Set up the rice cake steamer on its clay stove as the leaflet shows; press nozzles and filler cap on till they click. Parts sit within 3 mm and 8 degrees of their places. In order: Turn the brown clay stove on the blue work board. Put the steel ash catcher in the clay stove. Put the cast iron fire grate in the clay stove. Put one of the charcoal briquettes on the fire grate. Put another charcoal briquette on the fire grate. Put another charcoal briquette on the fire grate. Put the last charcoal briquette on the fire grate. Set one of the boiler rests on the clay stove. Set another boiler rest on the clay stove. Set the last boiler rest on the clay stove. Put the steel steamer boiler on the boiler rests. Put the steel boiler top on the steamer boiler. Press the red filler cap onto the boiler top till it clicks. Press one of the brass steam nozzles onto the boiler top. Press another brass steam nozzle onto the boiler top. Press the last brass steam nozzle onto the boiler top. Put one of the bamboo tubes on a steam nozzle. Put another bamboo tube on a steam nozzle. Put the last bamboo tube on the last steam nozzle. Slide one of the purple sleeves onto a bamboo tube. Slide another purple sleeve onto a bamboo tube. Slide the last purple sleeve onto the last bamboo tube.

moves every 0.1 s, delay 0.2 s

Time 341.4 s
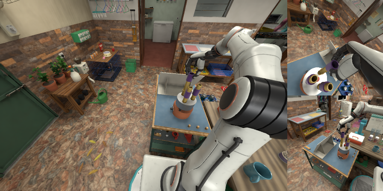C545 R588595402499600500465499594034t521537676i534592678m509593678r485561580l469560572e557537281

hold
R500500498
hold
hold
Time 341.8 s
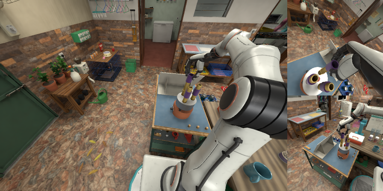C545 R588597402499600501465499594034t521537676i534592678m509593678r485561580l469560572e557537281

R500507499499500500500
R499515499
R499520499
R500520499
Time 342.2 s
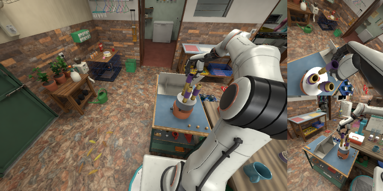C545 R588600402499600499465500594034t521537676i534592678m509593678r485561580l469560572e558537281

R500520499
R500520499
R499520498
R499520498
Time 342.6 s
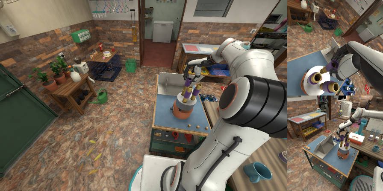C545 R588610402499600499465500594034t521537676i534592678m509593678r485561580l469560572e558537282

R500518499
R500514499500500500500
R500508499
Rt503514497i499492498m499493498
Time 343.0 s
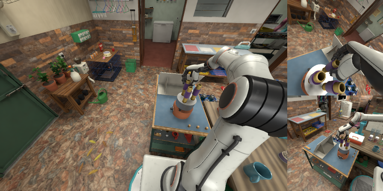C545 R588618402499600499465500594034t522537676i534592678m509593678r485561580l469560572e558538283

hold
hold
hold
Rt501507499i499496499m500497499
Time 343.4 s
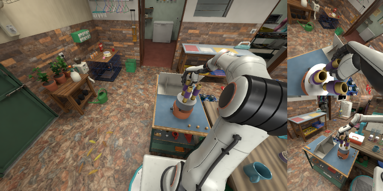C545 R588618402499600499465500594034t522537676i534592678m508592677r485561580l469560572e558538283

R500500499t499500500i499500500m501500500
Rt500499500i500501500m500501500
Rt500499500i500502500m500502500
Rt500499500i500502500m500502500
R500498499t500498500i500503500m500503500
R500489499t500494500i500507500m500507500r500497504l501497503
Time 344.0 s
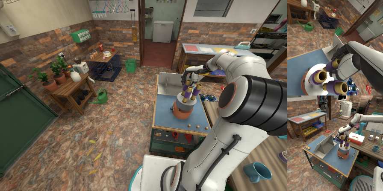C545 R588619402499600499465500594039t522534677i534594678m509594678r485561580l469560572e558538283

R499479499t500496500r501496505l500498504
R499467499t499499500r500498508l501497508
R499461497r500499505l501499505
R497461486r500500503
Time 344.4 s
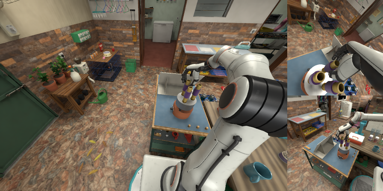C545 R588611402499600499465500594050t522530677i534601678m509601678r486557585l469557577e558537282

R493468473r500500503l500500502
R489475463r500500503l500500502
R488483459r500500503l500500502
R490488464r500500503l501500502
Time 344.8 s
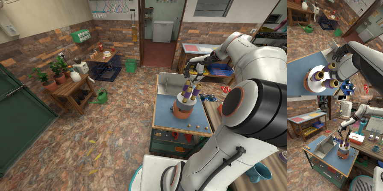C545 R585596390499600500465499594049t521531677i534601678m509601678r486557591l469556582e553534272

R493491472l501500502
R496495484r500500502
Rl500499501
hold
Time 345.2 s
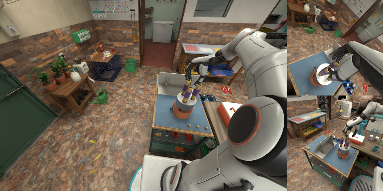C545 R582592381499600501465499594049t521531677i534601678m509601678r486557593l470556584e548533262

hold
R498496492t500497500i500503500m500503500
R495491483t500492500i500509500m500509500
R492486473t500488500i500512500m500513500
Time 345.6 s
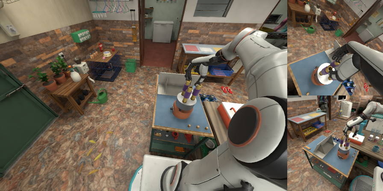C545 R582592379499600499465500594050t521530677i534602678m509602678r486557594l469555585e547533261

R490484466
R490482462
R490481461
R490482463
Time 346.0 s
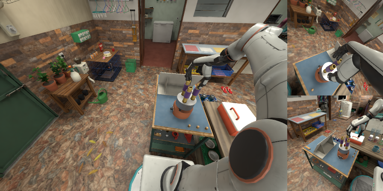C545 R577585364499600501465499594074t521519677i534614678m509615678r486557594l469555585e540533250

R490483466
R492487473
R495491481
R498496491
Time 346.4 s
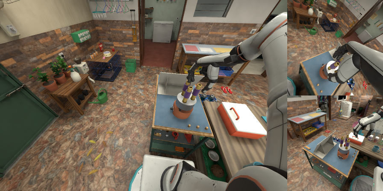C545 R574579352499600501465499594075t521519677i534614678m509615678r486557594l469555584e532535239

hold
hold
hold
R500499500
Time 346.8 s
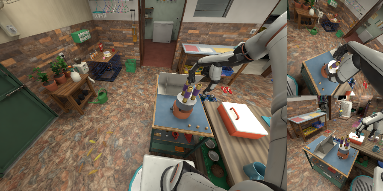C545 R573578349499600500465500594075t521519677i534614678m509615678r486557594l469555584e531535238

hold
hold
hold
hold
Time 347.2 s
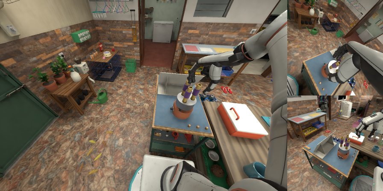C545 R573578349499600499465500594075t521519677i534614678m509615678r486557594l469555584e532535238

hold
hold
hold
hold
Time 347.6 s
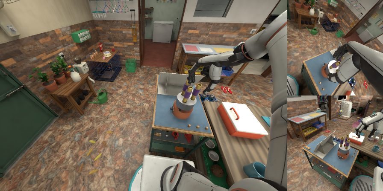C545 R573577349499600499465500594075t521519677i534614678m509615678r486557594l469555584e532535238

hold
hold
hold
hold
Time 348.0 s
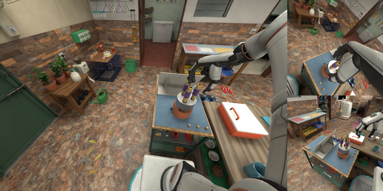C545 R573577349499600499465500594075t521519677i534614678m509615678r486557594l469555584e532535238

done
